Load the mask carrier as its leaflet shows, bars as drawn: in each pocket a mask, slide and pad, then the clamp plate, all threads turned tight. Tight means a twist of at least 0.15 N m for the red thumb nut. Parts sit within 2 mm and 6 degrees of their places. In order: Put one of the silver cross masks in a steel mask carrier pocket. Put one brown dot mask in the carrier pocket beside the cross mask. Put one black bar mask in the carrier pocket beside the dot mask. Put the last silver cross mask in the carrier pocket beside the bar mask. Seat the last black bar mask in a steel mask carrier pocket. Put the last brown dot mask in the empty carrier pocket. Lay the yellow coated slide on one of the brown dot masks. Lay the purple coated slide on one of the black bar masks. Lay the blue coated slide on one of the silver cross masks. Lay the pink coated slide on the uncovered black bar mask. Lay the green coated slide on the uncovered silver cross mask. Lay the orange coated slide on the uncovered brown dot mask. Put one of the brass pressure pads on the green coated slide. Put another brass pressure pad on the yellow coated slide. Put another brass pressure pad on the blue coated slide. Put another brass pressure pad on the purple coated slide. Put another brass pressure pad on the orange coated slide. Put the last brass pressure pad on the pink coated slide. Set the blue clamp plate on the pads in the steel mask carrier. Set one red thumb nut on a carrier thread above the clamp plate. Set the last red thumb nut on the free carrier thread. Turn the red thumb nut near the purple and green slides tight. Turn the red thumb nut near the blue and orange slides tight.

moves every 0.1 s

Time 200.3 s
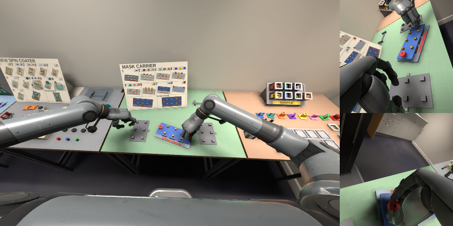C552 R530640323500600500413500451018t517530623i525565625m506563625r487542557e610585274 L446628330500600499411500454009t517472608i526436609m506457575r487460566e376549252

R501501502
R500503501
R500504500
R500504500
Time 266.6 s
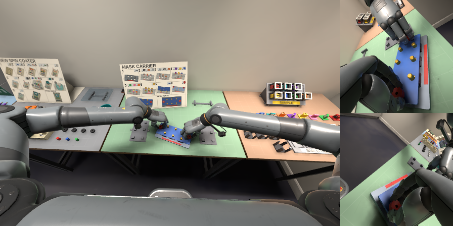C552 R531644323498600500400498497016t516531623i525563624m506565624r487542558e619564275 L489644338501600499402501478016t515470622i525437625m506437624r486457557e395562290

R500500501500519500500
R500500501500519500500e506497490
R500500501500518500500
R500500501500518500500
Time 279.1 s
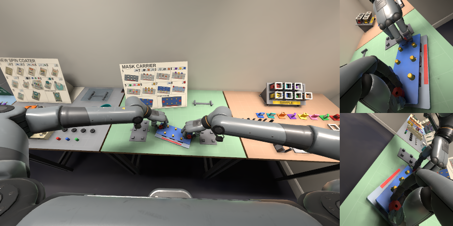C552 R531644323498600500402498518016t514531623i525563624m506564625r486543556e622564270 L489644338501600499402501478016t517469623i525437624m506437624r486457557e395562290

hold
Rt511529488m500484493
hold
hold
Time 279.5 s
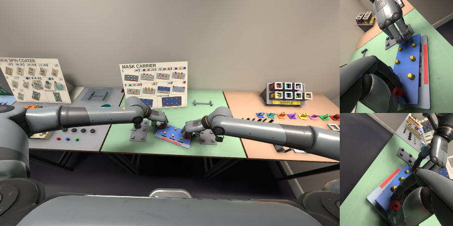C552 R531644323498600500402498519016t515531623i525563624m506564625r486543556e622564270 L489644338501600499402501478016t517469623i525437624m506437624r486457557e395562290

R501499501t505515495i499494498m500492497 Lt503484495i499508498m500507497
Rt499500500i500499500m500499500 L500499500t500499500i500501500m500501500
Rt499499500i500501500m500501500 Lt500501500i500499500m500499500
R501498501t500499500i500502500m500501500 L500498500t500502500i500499500m500499500
R501493501t501499500i500502500m500502500 L500494500t500502500i500498500m500498500
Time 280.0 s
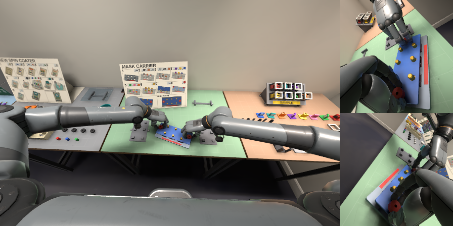C552 R531643323498600500402498519021t514529623i525566624m506566625r486543556e622564270 L489643337501600499402501478021t516472623i525435625m506435625r486457557e395562290

R503487501t501498500i500502500m500502500 L498487500500499500500t500502500i500498500m500498500
R512481503t501491500i501508500m500508499r500499504 L488481501500493500500t500508500i501491500m500492500r500501504
R522477506t501491500r500497506 L478476501500486500500i501493500r500501505
R529473509500500499500t502493500i501505500r500498507 L471473501500482500500r500501505
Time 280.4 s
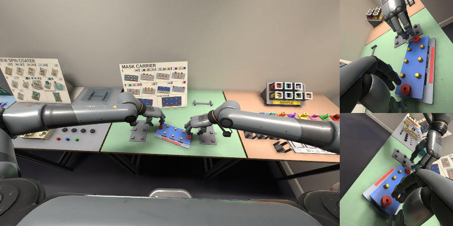C552 R538634325498600501402498519036t515521623i526574625m506574624r487541561e624557267 L482634338501600499407501464035t516479623i526427625m506427625r487458561e390557285

R531473509500500498500r500499506 L468472501500480501500r500501505
R528476508r500500504 L472476501500482501500r500501505
R523480508r500500503 L478480501500486500500r500501504
R516486506 L485486501499490500500
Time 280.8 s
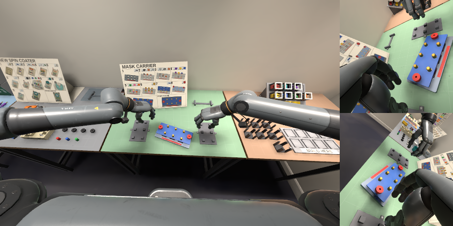C552 R549624329499600501402499520038t517519623i526574624m506575624r487540566e627548262 L471624339501600500418500442037t516480623i526427625m506426625r487459566e383550274

R510492503 L490491501500494500500
R505496502 L495496501500497501500
hold
hold
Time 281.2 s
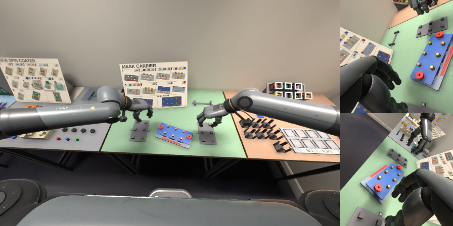C552 R551622329499600501402499519038t517519623i526574624m506575624r487541566e627547260 L469622339500600499421499439037t516480623i526427625m506426625r487460566e382548272

hold
hold
hold
hold
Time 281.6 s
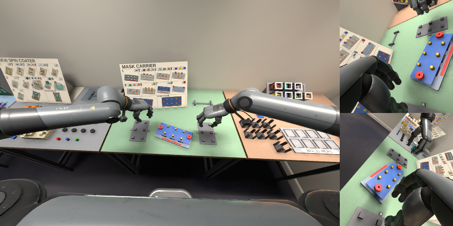C552 R551622329499600501402499519038t517519623i526574624m506575624r487541566e627547260 L469622339500600499421499439037t516480623i526427625m506426625r487460566e382548272

hold
hold
hold
hold
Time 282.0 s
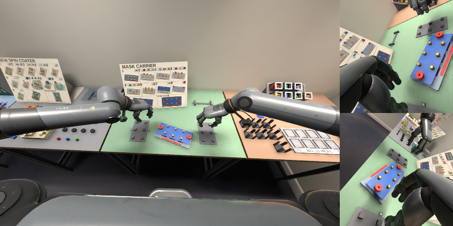C552 R551622329499600501402499519038t517519623i526574624m506575624r487541566e627547260 L469622339500600499421499439037t516480623i526427625m506426625r487460566e382548272

done
